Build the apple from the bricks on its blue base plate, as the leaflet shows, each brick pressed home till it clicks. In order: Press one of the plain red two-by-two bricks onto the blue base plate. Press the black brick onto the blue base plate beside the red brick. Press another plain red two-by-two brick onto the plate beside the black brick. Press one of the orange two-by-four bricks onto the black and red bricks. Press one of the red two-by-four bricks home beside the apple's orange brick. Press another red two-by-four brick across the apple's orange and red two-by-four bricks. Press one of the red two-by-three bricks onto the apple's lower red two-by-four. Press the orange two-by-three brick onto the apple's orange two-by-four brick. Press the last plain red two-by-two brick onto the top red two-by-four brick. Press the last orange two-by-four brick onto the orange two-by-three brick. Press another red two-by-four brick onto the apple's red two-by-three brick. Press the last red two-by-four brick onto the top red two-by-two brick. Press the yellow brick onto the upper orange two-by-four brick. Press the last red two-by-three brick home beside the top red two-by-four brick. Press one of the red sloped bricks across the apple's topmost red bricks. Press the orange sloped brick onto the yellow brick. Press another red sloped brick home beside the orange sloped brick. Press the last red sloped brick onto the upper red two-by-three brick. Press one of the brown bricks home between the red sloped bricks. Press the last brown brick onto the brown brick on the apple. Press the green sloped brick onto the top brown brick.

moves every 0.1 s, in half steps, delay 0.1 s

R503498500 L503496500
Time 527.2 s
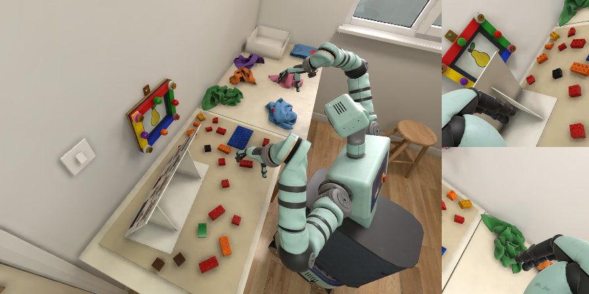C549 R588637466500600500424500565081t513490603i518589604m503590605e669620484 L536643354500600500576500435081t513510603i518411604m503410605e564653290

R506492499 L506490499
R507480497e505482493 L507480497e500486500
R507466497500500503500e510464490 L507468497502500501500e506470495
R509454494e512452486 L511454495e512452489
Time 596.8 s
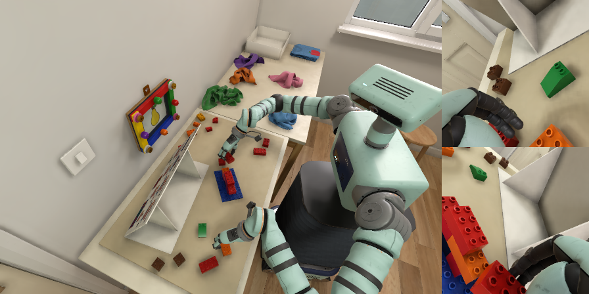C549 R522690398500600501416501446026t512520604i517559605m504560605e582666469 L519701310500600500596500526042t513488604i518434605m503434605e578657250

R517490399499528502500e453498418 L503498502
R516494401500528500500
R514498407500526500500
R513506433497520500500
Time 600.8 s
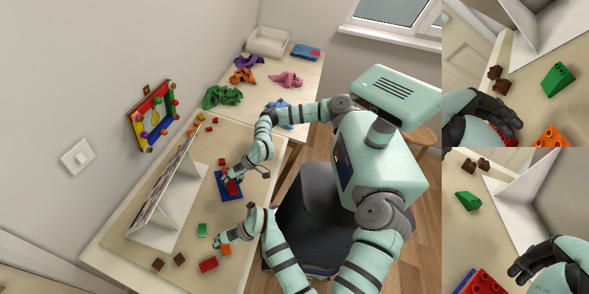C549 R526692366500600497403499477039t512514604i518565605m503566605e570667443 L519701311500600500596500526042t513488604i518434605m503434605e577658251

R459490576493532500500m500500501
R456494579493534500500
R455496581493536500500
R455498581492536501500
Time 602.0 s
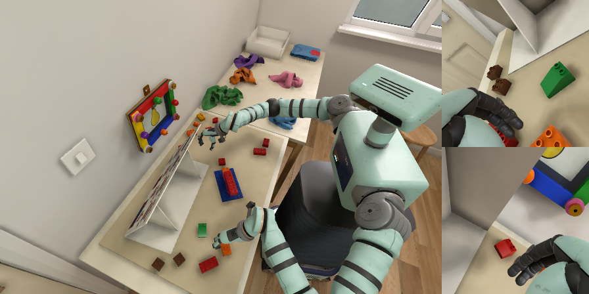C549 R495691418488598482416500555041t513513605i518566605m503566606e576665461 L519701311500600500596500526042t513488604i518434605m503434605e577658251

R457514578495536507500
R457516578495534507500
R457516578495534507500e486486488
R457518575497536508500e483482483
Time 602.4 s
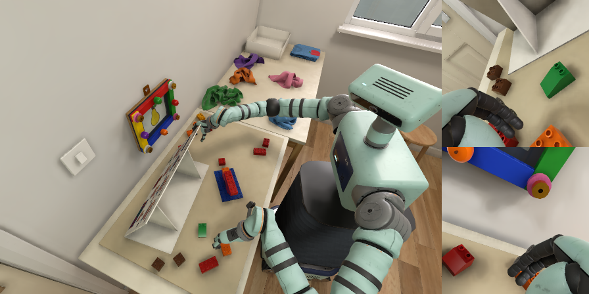C549 R485695435480596481434501575041t513513605i518566605m503566606e576665460 L519701311500600500596500526042t513488604i518434605m503434605e577658251

R458518573497534508500e480484473
R467514557497528508500e481486472
R478508541498520506500e484486474
R491502520
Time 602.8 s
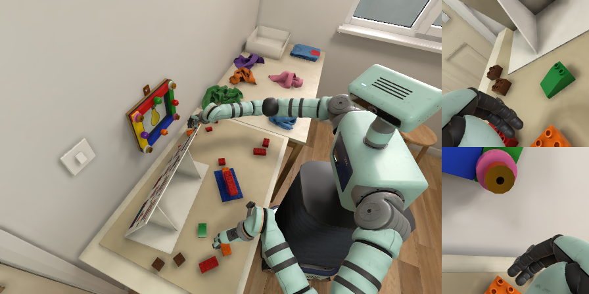C549 R475700451471594484454501589041t513513605i518566605m503566606e572661456 L519701311500600500596500526042t513488604i518434605m503434605e577658251

R501498506
R504498501502502501500
R503496500
hold
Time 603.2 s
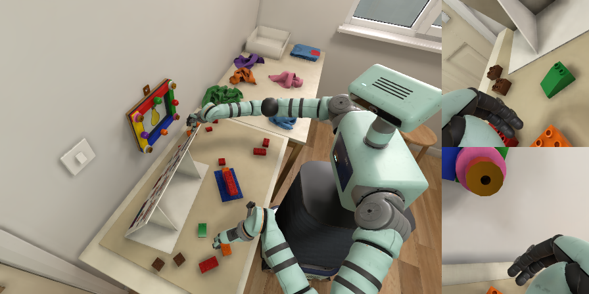C549 R474701454469594485458500591041t513513605i518566605m503566606e571660455 L519701311500600500596500526042t513488604i518434605m503434605e577658251

R503498500
R503508500
R501518498
R501526498
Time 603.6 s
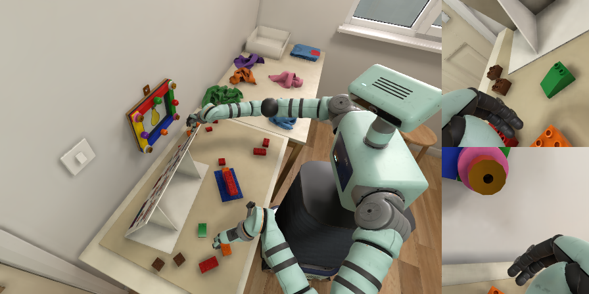C549 R473701454469594486459500591041t513513605i518566605m503566606e571660454 L519701311500600500596500526042t513488604i518434605m503434605e577658251

R501528498
R503520500
R504510501t500503500i500498501m500497500
R504506501t500509500i500492501m500491500
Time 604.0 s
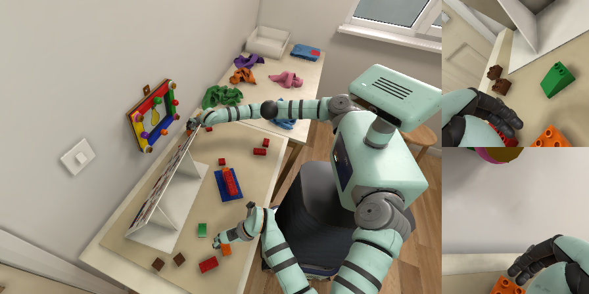C549 R473708453469594486459500591041t513513605i518566605m503566606e571662452 L519701311500600500596500526042t513488604i518434605m503434605e577658251

Rt500512500i500488500m500488500
Rt500504499i500497499m500498499
R504492498t501511497i500495498m500497498
R509478491499494502500t501519494i500491497m500495497
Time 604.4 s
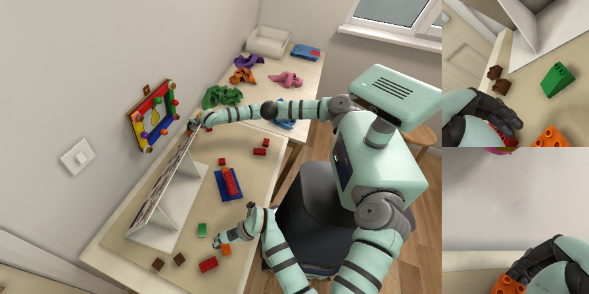C549 R473709453469594486459500591028t513518605i518559606m503559606e571663452 L519701311500600500596500526042t513488604i518434605m503434605e577658251

R517462483499488502500t502522493i500487496m500492497
R531460466500478500500t501520494
R542464451500468500500i499486496
R546468445500462500500i499487497e526506540
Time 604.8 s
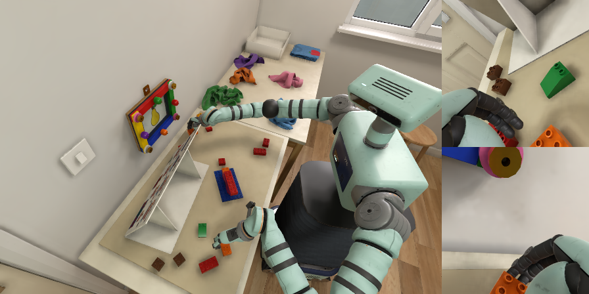C549 R476703449470594483450500587026t513521604i518559605m503560605e574664457 L519701311500600500596500526042t513488604i518434605m503434605e577658251

R546470442498462499500t502520494
R546472442498462499500
R544474441498460499500
R544476441498462499500
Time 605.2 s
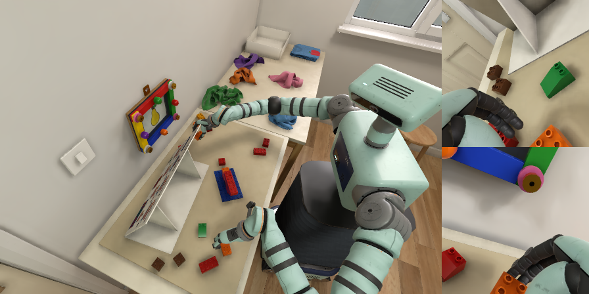C549 R486697436476594476428499569026t513521604i518559605m503560605e580666466 L519701311500600500596500526042t513488604i518434605m503434605e577657251

R546476442498462499500
R546478442500462500500
R544480441500460500500
R544484441500460497500
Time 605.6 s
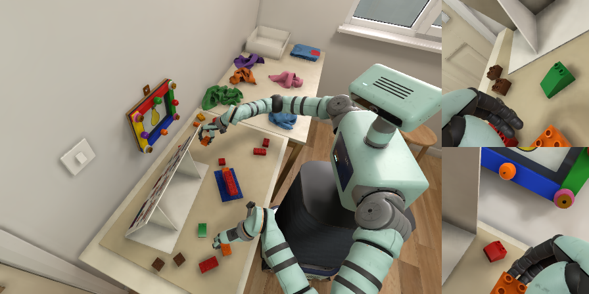C549 R496692423483594470411499546026t513521604i518559605m503560605e583666470 L519701311500600500596500526042t513488604i518434605m503434605e577657251

R544486441500462497500
R545486439498462499500
R545488439498462499500
R544490441498462499500
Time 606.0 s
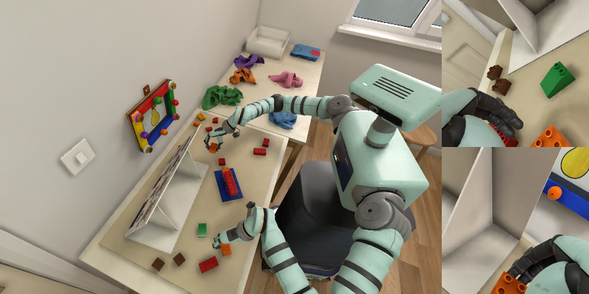C549 R506689409493594467402500518026t513521604i518559605m503560605e584666471 L519701311500600500596500526042t513488604i518434605m503434605e577658251

R544492441498462499500
R543494442500462500500
R541496446500464500500
R532506459498474499500
